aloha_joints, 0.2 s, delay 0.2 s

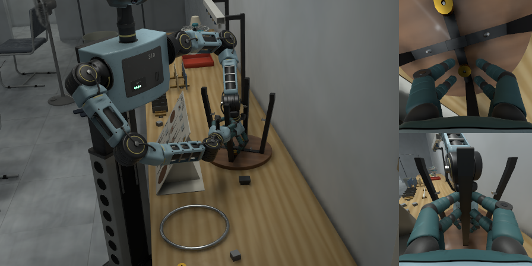R joints 42 5 -85 72 -29 39 158, 299 251 220, -31 95 0, 95 31 1, 15, tips 19 -15 131, 19 16 130, -19 16 130, -19 -15 130. L joints 23 82 -72 124 -133 62 57, 271 346 59, 0 10 -99, 100 3 0, 34, tips 19 25 131, 19 -26 131, -19 -26 131, -19 25 131. Torso joints 810. Base. Camera 1266 -1073 1025, -57 68 -46, 78 62 -5
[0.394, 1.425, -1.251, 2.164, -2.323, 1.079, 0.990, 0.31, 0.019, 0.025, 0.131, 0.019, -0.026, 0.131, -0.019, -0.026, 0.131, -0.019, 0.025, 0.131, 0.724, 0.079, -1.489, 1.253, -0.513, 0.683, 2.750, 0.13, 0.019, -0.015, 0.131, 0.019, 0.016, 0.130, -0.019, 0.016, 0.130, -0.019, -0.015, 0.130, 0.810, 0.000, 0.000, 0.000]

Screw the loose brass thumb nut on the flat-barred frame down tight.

[0.395, 1.431, -1.246, 2.166, -2.311, 1.081, 1.013, 0.31, 0.019, 0.025, 0.131, 0.019, -0.025, 0.131, -0.019, -0.026, 0.131, -0.019, 0.025, 0.131, 0.725, 0.085, -1.489, 1.256, -0.512, 0.684, 2.750, 0.00, 0.019, -0.004, 0.127, 0.019, 0.001, 0.124, -0.019, -0.001, 0.122, -0.019, 0.002, 0.123, 0.810, 0.000, 0.000, 0.000]
